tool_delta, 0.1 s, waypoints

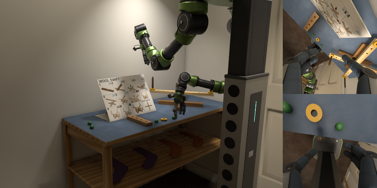R 248 498 1651, 4 100 6, 57 -7 82, 69, tips 0 -44 146, 12 43 147, -12 43 146. L 45 182 1907, 19 95 -23, 9 22 97, 62, tips 0 40 145, 12 -39 147, -12 -39 147. Base. Camera 1351, 0 21 98, 100 0 0

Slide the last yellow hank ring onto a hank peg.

R585472501506501475501t500500500i500500500m500500500 L604431507495498487501t500500500i500499500m500500500 B500500500
